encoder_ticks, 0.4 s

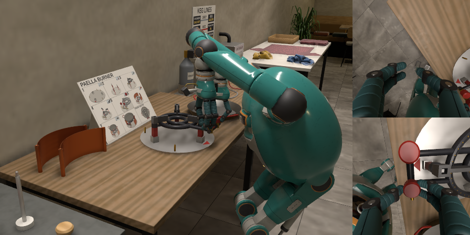R joints 149 47 -85 133 116 -74 145, 278 -12 123, 3 -1 -100, 85 -52 3, 26, tips 0 -22 145, 12 20 146, -12 21 146. L joints 137 105 -74 116 -61 112 -23, 380 355 239, -2 4 -100, 36 -93 -4, 20, tips 0 19 146, 12 -18 147, -12 -19 146. Torso joints 351. Base. Camera 516 1416 650, -4 -94 -34, -100 4 1
3741,2579,1085,3561,3371,1206,3697,26,0,-22,145,12,20,146,-12,21,146,3605,3242,1204,3368,1350,3320,1790,20,0,19,146,12,-18,147,-12,-19,146,351,0,0,2048

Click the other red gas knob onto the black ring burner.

3730,2570,1072,3566,3349,1217,3705,10,0,8,130,12,-2,137,-12,-4,136,3605,3241,1204,3366,1349,3320,1788,20,0,19,145,12,-18,147,-12,-18,147,350,0,0,2048
